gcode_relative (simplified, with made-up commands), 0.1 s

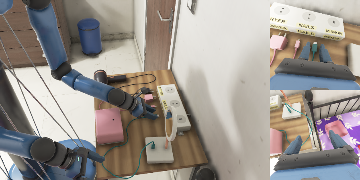R 424 -212 97, 72 16 -68, 26 -97 5, 94. L 565 163 25, 72 27 -64, 36 -93 0, 34. Base. Camera 635 -596 907, -15 71 -69, 98 21 0

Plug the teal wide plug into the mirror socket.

T2 G91 G1 X0.2 Y0.1 Z-2.0 A0.0 B0.0 C0.0 S0.0
